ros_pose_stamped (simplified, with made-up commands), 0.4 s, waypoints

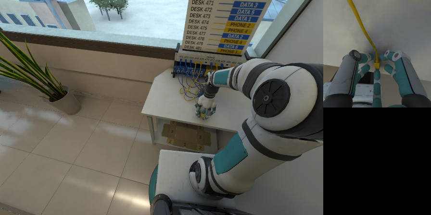R 411 -39 22, -22 -4 -98, -68 -71 18, 38, tips 0 -27 147, 26 -9 146, 16 22 147, -16 22 147, -26 -9 147. Base. Camera 14 193 616, 58 5 -81, 9 -100 0
pose: {position: {x: 0.4110, y: -0.0388, z: 0.0220}, orientation: {x: 0.919, y: -0.378, z: -0.092, w: 0.061}}
gripper: {position: 0.0384}
thumb: {thumb_x: 0.0000, thumb_y: -0.0275, thumb_z: 0.1469}
index: {index_x: 0.0259, index_y: -0.0087, index_z: 0.1464}
middle: {middle_x: 0.0162, middle_y: 0.0217, middle_z: 0.1465}
ring: {ring_x: -0.0161, ring_y: 0.0217, ring_z: 0.1468}
little: {little_x: -0.0260, little_y: -0.0085, little_z: 0.1465}
base: {forward: 0.0000, left: 0.0000, turn_left: 0.000}

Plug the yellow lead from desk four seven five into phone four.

pose: {position: {x: 0.4102, y: -0.0381, z: 0.0134}, orientation: {x: 0.919, y: -0.378, z: -0.091, w: 0.061}}
gripper: {position: 0.0335}
thumb: {thumb_x: 0.0000, thumb_y: -0.0242, thumb_z: 0.1468}
index: {index_x: 0.0232, index_y: -0.0079, index_z: 0.1466}
middle: {middle_x: 0.0142, middle_y: 0.0192, middle_z: 0.1465}
ring: {ring_x: -0.0141, ring_y: 0.0188, ring_z: 0.1468}
little: {little_x: -0.0230, little_y: -0.0070, little_z: 0.1465}
base: {forward: 0.0001, left: 0.0000, turn_left: 0.000}
